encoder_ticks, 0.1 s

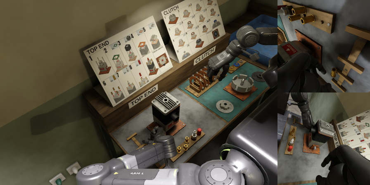R joints 84 80 -81 128 100 -57 -15, 341 -232 1091, 0 0 -100, 49 87 0, 13, tips 16 27 124, 16 66 126, 6 44 74, -10 40 66, -21 39 59. L joints 73 44 -117 126 5 -61 -4, 403 143 907, 80 34 -50, -5 86 50, 14, tips 15 -27 124, 15 -67 125, 7 -44 74, -10 -40 66, -22 -39 59. Torso joints 393. Base. Camera -42 435 1787, 58 -37 -72, -62 -78 -10
3002,2957,1129,3508,3186,1397,1878,13,16,27,124,16,66,126,6,44,74,-10,40,66,-21,39,59,2877,2552,715,3481,2100,1349,2004,14,15,-27,124,15,-67,125,7,-44,74,-10,-40,66,-22,-39,59,393,0,0,2048

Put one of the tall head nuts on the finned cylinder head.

3002,2957,1129,3508,3186,1397,1878,13,15,27,124,15,66,126,6,44,75,-10,40,66,-21,39,59,2864,2548,714,3466,2087,1356,2010,14,15,-27,124,15,-68,125,7,-44,74,-10,-41,66,-21,-39,59,393,0,0,2048
